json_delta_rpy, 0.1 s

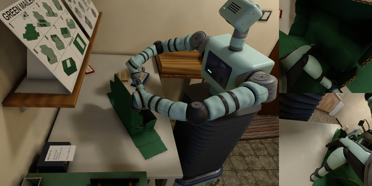R 435 -201 51, -1 0 -100, -14 99 0, 81, tips 13 -11 103, 18 90 104, 4 90 105. L 553 13 33, 17 48 -86, -20 87 45, 81, tips 15 32 88, 18 -110 90, 4 -111 91. Base. Camera 776 649 824, -29 -72 -64, -95 31 8

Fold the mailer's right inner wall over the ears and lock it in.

{"right": {"position": {"x": -2.5, "y": -3.8, "z": 3.9}}}
